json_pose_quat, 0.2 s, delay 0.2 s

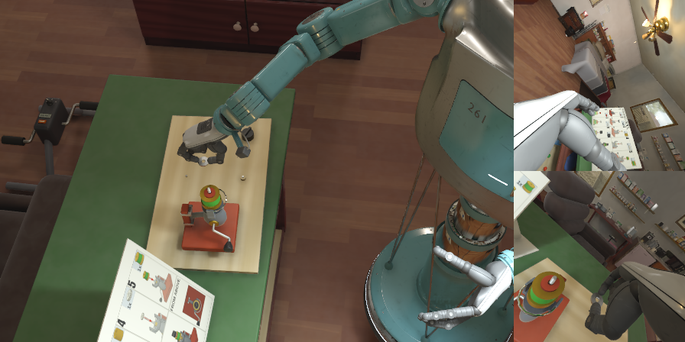R 498 -436 980, 5 0 -100, 69 -72 3, 9, tips 18 29 107, 18 63 108, 6 44 65. L 379 114 1091, 63 -76 17, -75 -54 37, 96, tips 15 12 123, 21 -106 124, 4 -106 125. Camera 854 301 2159, -31 -45 -84, -78 63 -6
{"right": {"position": [0.498, -0.436, 0.980], "rotation": [0.009, 0.928, 0.371, 0.024], "gripper": 0.009, "thumb": [0.018, 0.029, 0.107], "index": [0.018, 0.063, 0.108], "middle": [0.006, 0.044, 0.065]}, "left": {"position": [0.379, 0.114, 1.091], "rotation": [0.451, 0.625, -0.159, 0.617], "gripper": 0.096, "thumb": [0.015, 0.012, 0.123], "index": [0.021, -0.106, 0.124], "middle": [0.004, -0.106, 0.125]}}

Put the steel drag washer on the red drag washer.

{"right": {"position": [0.531, -0.372, 1.007], "rotation": [0.002, 0.891, 0.454, 0.006], "gripper": 0.000, "thumb": [0.018, 0.032, 0.105], "index": [0.019, 0.057, 0.106]}, "left": {"rotation": [0.450, 0.625, -0.159, 0.617]}}
